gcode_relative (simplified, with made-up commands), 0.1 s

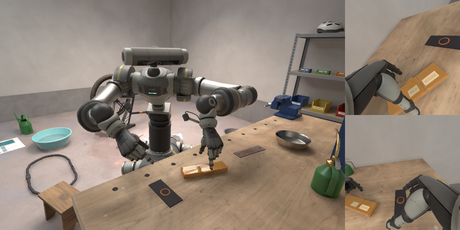R 767 100 109, -30 66 -69, 92 39 -3, 51, tips 13 -4 105, 12 83 106, 6 36 62, -8 34 55, -18 33 50. L 684 293 56, -5 -7 -100, -92 -39 7, 56, tips 13 9 103, 13 -83 105, 5 -36 62, -8 -34 55, -18 -32 50. Camera 1308 238 444, -93 -11 -34, -12 99 2

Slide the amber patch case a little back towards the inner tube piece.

T1 G91 G1 X0.0 Y0.0 Z0.0 A0.0 B0.0 C0.0 S51.5
T2 G91 G1 X-0.2 Y-0.2 Z-6.8 A0.0 B0.0 C0.0 S45.7
T2 M100 (thumb) 0.0 -2.0 0.3
T2 M100 (index) 0.0 1.1 0.2
